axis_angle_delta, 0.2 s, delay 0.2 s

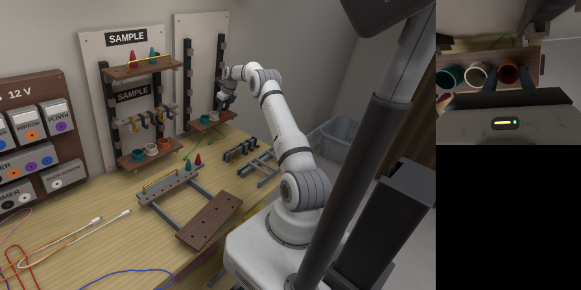R 745 -337 148, 19 1 -98, 8 -100 0, 45. Base. Camera -169 586 793, 59 -59 -55, -67 -74 8

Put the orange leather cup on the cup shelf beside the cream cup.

position: -0.1 0.0 -0.1; gripper: 6.0
base: 0.0 0.0 0.0
